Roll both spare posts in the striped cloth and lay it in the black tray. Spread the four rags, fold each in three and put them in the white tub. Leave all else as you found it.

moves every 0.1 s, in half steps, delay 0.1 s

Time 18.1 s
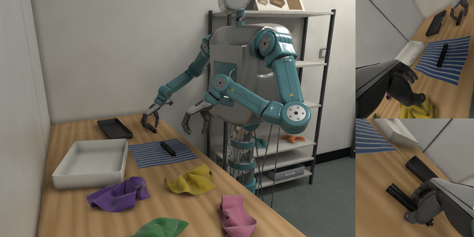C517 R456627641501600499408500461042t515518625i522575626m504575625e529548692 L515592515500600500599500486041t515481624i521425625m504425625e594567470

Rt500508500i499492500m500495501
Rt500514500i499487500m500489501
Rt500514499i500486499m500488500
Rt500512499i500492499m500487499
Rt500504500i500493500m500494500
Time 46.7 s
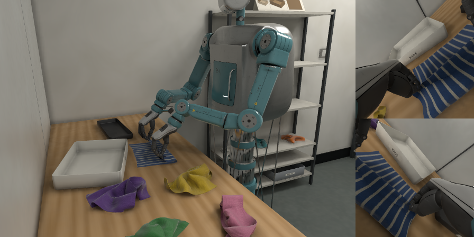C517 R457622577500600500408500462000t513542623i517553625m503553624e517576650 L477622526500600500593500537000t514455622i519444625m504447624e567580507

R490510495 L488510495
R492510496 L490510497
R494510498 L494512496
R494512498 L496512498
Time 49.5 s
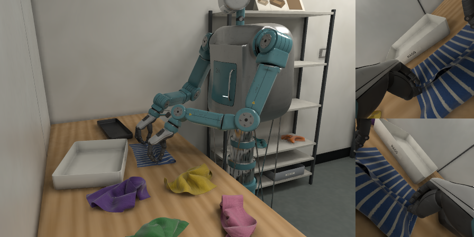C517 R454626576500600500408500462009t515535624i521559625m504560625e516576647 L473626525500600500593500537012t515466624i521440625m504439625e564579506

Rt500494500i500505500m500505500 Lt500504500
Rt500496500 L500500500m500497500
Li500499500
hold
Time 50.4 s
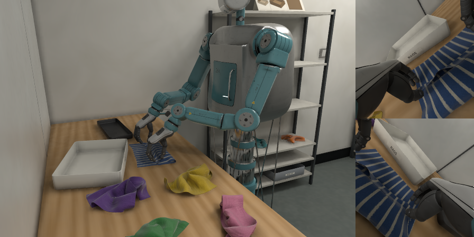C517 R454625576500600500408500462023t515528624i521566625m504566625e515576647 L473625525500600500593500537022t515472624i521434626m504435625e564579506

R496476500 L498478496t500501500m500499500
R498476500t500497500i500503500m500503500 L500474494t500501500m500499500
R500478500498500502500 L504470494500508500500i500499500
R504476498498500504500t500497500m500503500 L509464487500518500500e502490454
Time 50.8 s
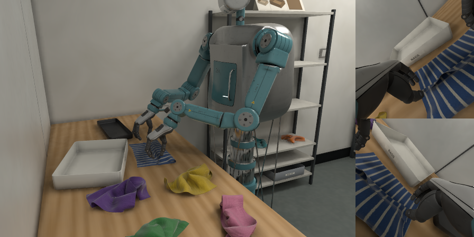C517 R453619576500600500408500462028t515526624i521568625m504568625e514575647 L473620524500600500593500537025t515473624i521433626m504433625e563578505

R512474493498500506500t500496500i500503500m500503500 L523458475500526500500e510482421
R517472489496500506500 L536452458500532500500
R523476485496500508500t500495500i500504500m500504500 L549450447502536498500
R527480483496500508500t500497500m500502500 L555450441502536498500
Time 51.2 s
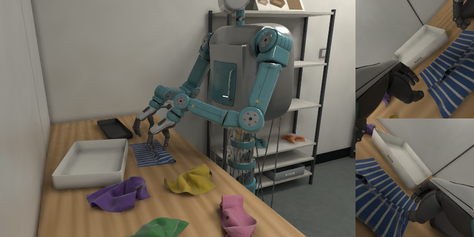C517 R454615575497600498408497462034t515522624i521571625m504572625e515576648 L476613520500600500597501524026t515473624i521433626m504433625e566575492

R529486480496500508500t500495500i500505500m500505500 L557456441500536500500
R529490478496500508500t501498500i500502500m500502500 L557462441500536500500t500501500m500499500
R533496476497500510500t501495500i500505500m500505500 L559468445500534498500
R535500472495500512500t500498500i500502500m500502500 L559472447500532498500i500499500
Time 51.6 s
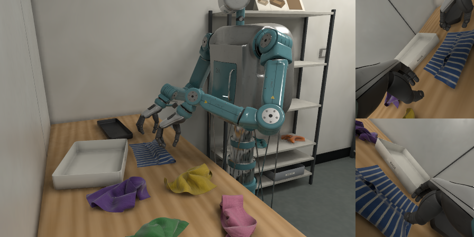C517 R460611570490599495408489462044t515517624i521576625m504576625e519578647 L489602507500600500600500495026t515474624i521433626m504433625e577569475

R536502470495500514500t500495500i500505500m500505500e528512491 L558478451502530500500
R536502468495500512500t500498500i500502500m500502500 L558480451502528500500t500501500i500499500m500499500
R536504466495500512500t500496500i500504500m500504500 L558484453500526500500
R536504466495500512500t500498500i500502500m500502500 L556486455500524498500i500499500
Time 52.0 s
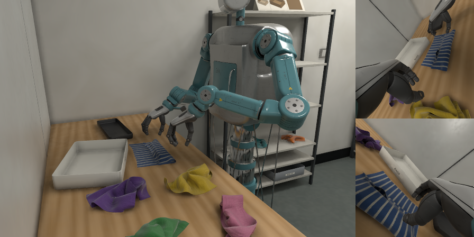C517 R467611564481598492409480463052t515514624i521580625m504580625e525580645 L501597496500600500596500473028t515474624i521432626m504432625e590558461

R534506468497500510500t500496500i500504500m500504500 L552490461500522498500
R530506470496500508500 L546492466500518498500
R519504483i500502500m500502500 L529496478500512500500
R508500494
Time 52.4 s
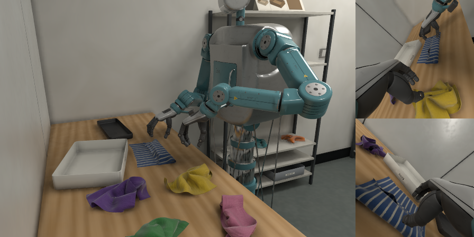C517 R474612557474596489411472464059t515510624i521584625m504584625e532582641 L512594488500600500591500458029t515475624i521431626m504431625e601546453

hold
R498500500
hold
R498506502
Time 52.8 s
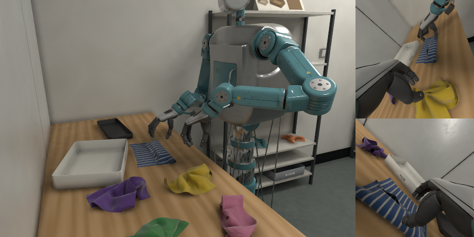C517 R475612556473596488411471464060t515510624i521584625m504584625e532583640 L513594487500600500590500456029t515475624i521431626m504431625e602544452

R496514504502500498500
R496522506502500496500i500499500m500499500
R496528506502500496500
R496532506502500496500t500501500
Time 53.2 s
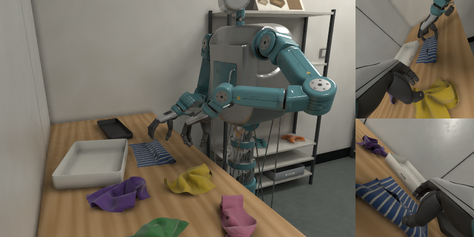C517 R474613557474596489411472464060t515509624i521584625m504584625e532582641 L513594487500600500590500456029t515475624i521431626m504431625e602544452

R496532504502500496500
R498532502502500496500
R498532500e496498500
R498530500e496498500
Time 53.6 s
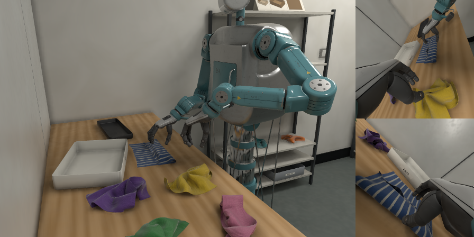C517 R474621558477597490410476463059t515510624i521584625m504584625e532582641 L513594487500600500590500456029t515475624i521431626m504431625e602544452

R498526500
R500518500
hold
hold
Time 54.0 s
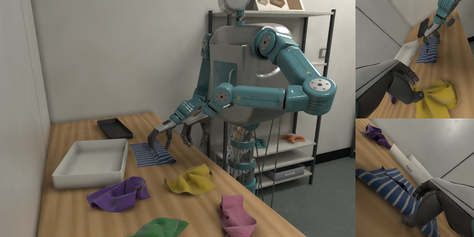C517 R473626558478597491410476463059t515510624i521584625m504584625e532582641 L513594487500600500590500456029t515475624i521431626m504431625e602544452

R500500500t500503500i500497500m500497500
Rt500504500m500499500
Rt500508500i500495500m500497500
Rt500501500i500499500m500499500
Rt500505500i500496500m500497500
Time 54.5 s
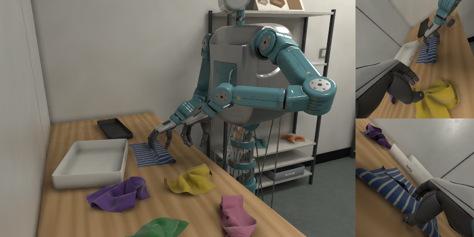C517 R473626558478597491410476463050t515515624i521580625m504581626e532582641 L513594487500600500590500456029t515475624i521431626m504431625e602544452

Rt501509499i500493499m500495499
Rt501513498i500491499m500494499
Rt501512498i500491499m500494499
Rt500510498i500492499m500495499
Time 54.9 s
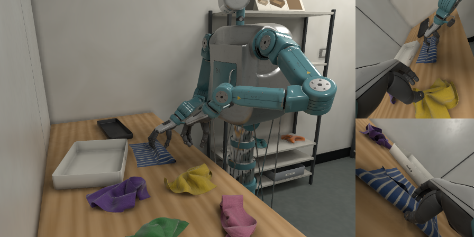C517 R473626558478597490410476463040t516521624i521576625m504576625e532582641 L513594487500600500590500456029t515475624i521431626m504431625e602544452

Ri499491499m500495499
Rt500510498
Rt501511498
Ri500491499
hold
hold
Rm500495499
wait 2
R498502500502500494500
R496500500503500490500
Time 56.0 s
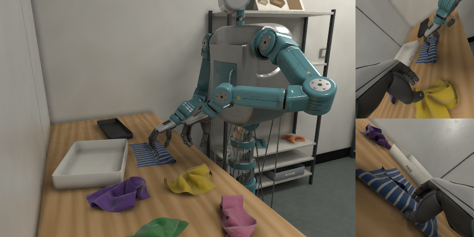C517 R473626558477597490410475463039t516521624i521575625m504574625e532582641 L513594487500600500590500456029t515475624i521431626m504431625e602544452

R496500498507500486500
R496500498507500484500
R494498498507500482500
R494498496509500480500
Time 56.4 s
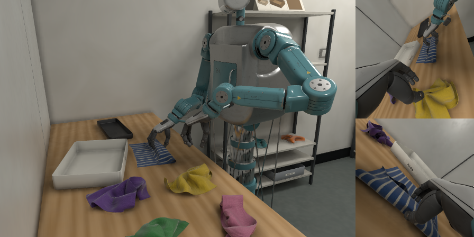C517 R473626558486599494409485463038t516521624i521574625m504574625e529582639 L513594487500600500590500456029t515475624i521431626m504431625e602544452

R492498496511500477500t500512498
R494498496509500478500
R492500496509500478500i500491499
R492500496511500477500
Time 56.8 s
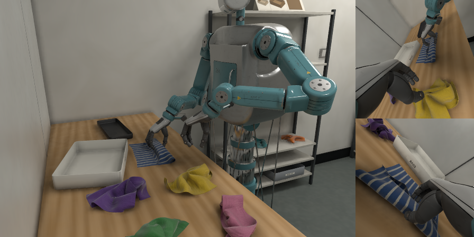C517 R472625557501600500407500462038t515521624i521574625m504574625e524581634 L513594487500600500590500456029t515475624i521431626m504431625e602544452

R492500496511500475500e455484476
R492500496511500475500t501513498e445480483
R490500499511500475500m501495500
R490502499511500473500
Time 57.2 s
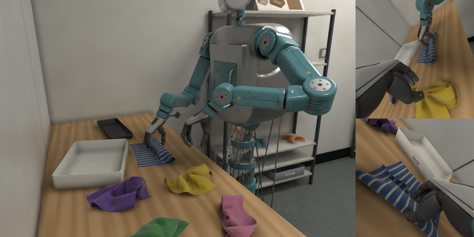C517 R471624557517598506409518463038t515521624i521574625m504574625e515578630 L513594487500600500590500456029t515475624i521431626m504431625e602544452

R492502496511500473500i499491498
R492502496511500475500i499490498
R492502496509500478500
R492502496509500478500m500495499
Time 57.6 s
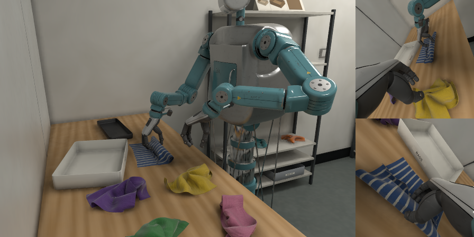C517 R469624556534593513414536465037t515521624i521573625m505574626e509575623 L513594487500600500590500456029t515475624i521431626m504431625e602544452

R494504498509500480500t501513498m500495499
R494506498509500480500m500494499
R496508500509500482500t501512498i500495500
R496510500507500484500i500496499m500496499
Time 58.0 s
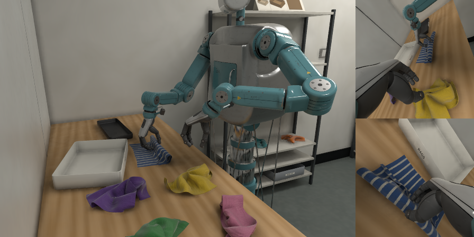C517 R468623556546587518419549467029t515524624i521567624m505571625e504571616 L513594487500600500590500456029t515475624i521431626m504431625e602544452

R496510500507500486500t501512497i500495499m500496499
R498510500507500488500t501513497
R500510502504500492500
Rm500498500
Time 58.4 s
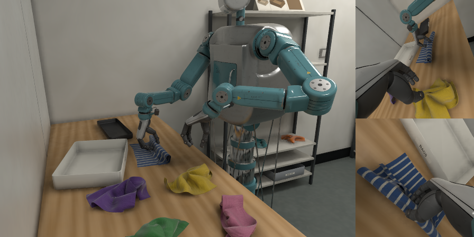C517 R467623555556580523426560469025t516526624i521564624m505567624e501567611 L513594487500600500590500456029t515475624i521431626m504431625e602544452

Ri500496500m500498500
hold
R504510504m500497500
Ri500496499
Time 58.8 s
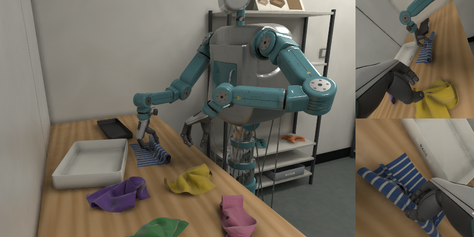C517 R467623555557579522427561469023t515527624i521564624m505566624e500567610 L513594487500600500590500456029t515475624i521431626m504431625e602544452

R504510504t501511498i500497499
Rt500509498m500499500
Rt500508499i500499500
hold
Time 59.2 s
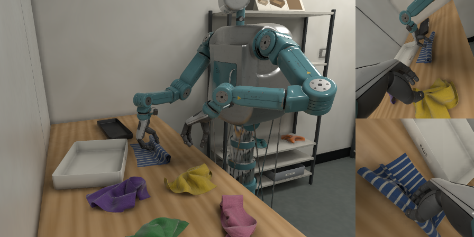C517 R467623555557579522427561469023t515526624i521563624m505565624e500567610 L513594487500600500590500456029t515475624i521431626m504431625e602544452

R502504502498500506500t500506499i500501500m499500500
R500502502497500512500t500501500i500505501m500503501
R498502502495500514500t500498500i500507501m500504501
R498502500495500512500t500496500i500507501m500506501
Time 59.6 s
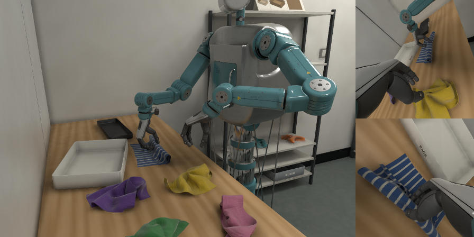C517 R467622555554581522425558469024t515526624i521564624m504566625e501568612 L513594487500600500590500456029t515475624i521431626m504431625e602544452

R496502498497500510500t500496500
R496502498497500510500t500496500i500503500
R496502500495500512500t500496500i500503500m500502500
R496500500493500514500t500496500i500503500m500503500
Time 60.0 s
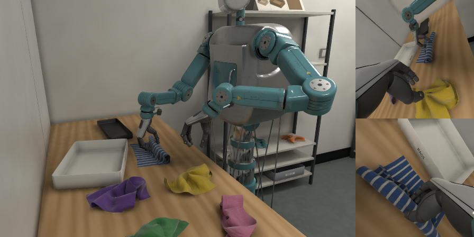C517 R466623555547586519421551467035t515521624i521571625m504572626e503570615 L513594487500600500590500456029t515475624i521431626m504431625e602544452

R496498498495500514500t500497500i500503500
R496498496495500514500t500497500i500504500m500504500
R498500498495500514500t500499500i500503500
R496498500495500512500t500498500i500503500m500503500
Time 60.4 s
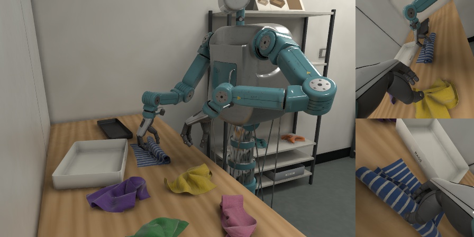C517 R465623554538591516416541465043t515517624i521575625m504575626e505572618 L513594487500600500590500456029t515475624i521431626m504431625e602544452

R496498498495500510500i500502500
R496498498495500510500t500497500i500503500m500503500
R496500498497500510500
R496500498497500510500i500502500
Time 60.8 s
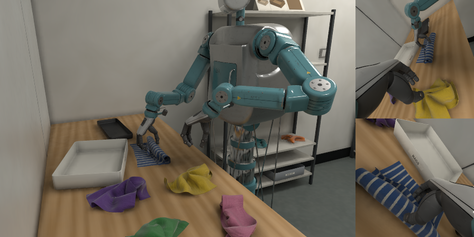C517 R464622554530595512413533464048t515515624i521578625m504578626e507573621 L513594487500600500590500456029t515475624i521431626m504431625e602544452

R494500496495500512500
R492498496495500512500
R490498497495500514500
R490498497495500514500m500501500
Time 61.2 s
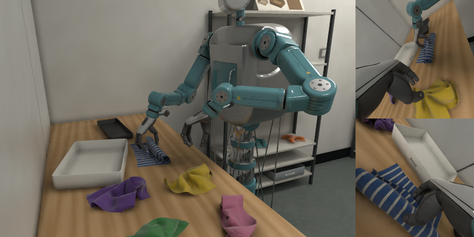C517 R462622553522597509410524463051t515514624i521580625m504580626e508574623 L513594487500600500590500456029t515475624i521431626m504431625e602544452

R492498496493500514500
R490498497493500512500t501499500i500501500
R490498497495500512500
R490498495495500514500
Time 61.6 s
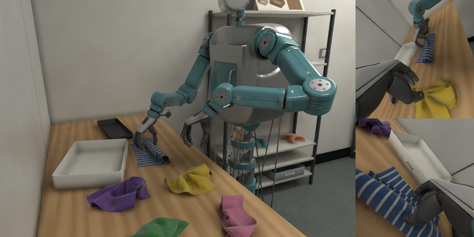C517 R460622552513599504409513462052t515514624i521580625m504580626e510576625 L513594487500600500590500456029t515475624i521431626m504431625e602544452

R492498494495500514500
R492500496495500512500e503500510
R492498496495500512500e501500510
R490498497495500512500
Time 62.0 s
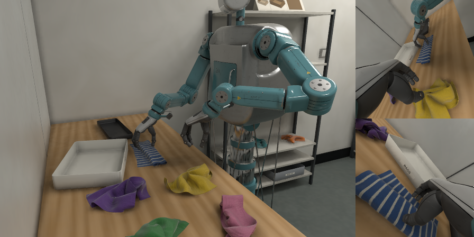C517 R458622551504600501408504462053t515513624i521580625m504581626e511576626 L513594487500600500590500456029t515475624i521431626m504431625e602544452

R492500496495500512500
R492498496495500514500t500499500i500501500m500501500
R492498496495500514500
R492498496495500512500
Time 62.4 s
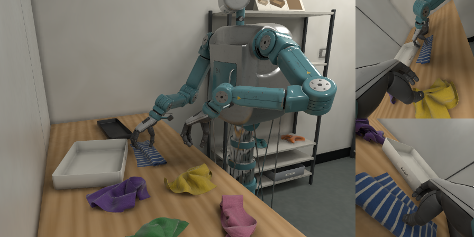C517 R455621550494600497408493462053t515513624i521581625m504581626e512577628 L513594487500600500590500456029t515475624i521431626m504431625e602544452

hold
hold
hold
R502488504502492498500t500501500i500499500m500499500 L488502509500502500500
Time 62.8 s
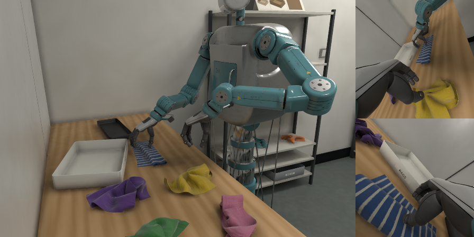C517 R454621550488599495408487462054t515512624i521581625m504581626e513577629 L513594487500600500590500456029t515475624i521431626m504431625e602544452

R503474510502484496500t500505500i500497500m500498500 L477502517500506500500t501501500
R503464512504478494500t500503500i500498500m500497500 L469502524500508502500
R503464512504476494500m500499500 L465502524500510502500
R501470512504474494500t500506499i500496499m500497499 L463504526498510502500
